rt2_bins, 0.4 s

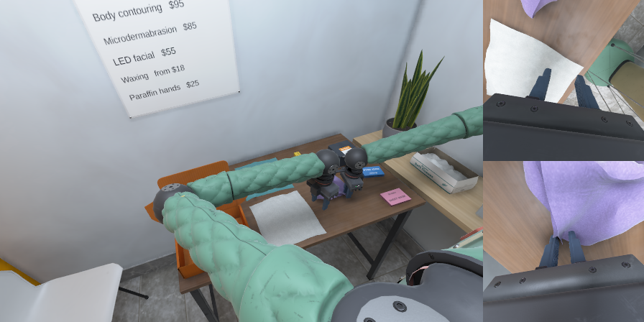R 612 -280 16, 0 0 -100, 95 -31 0, 19. L 559 -77 122, -1 0 -100, -98 -18 0, 44. Base. Camera 100 354 856, 74 -22 -64, -38 -92 -12

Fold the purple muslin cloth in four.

0 128 128 126 128 129 128 234 128 128 128 128 128 128 153 128 128 128
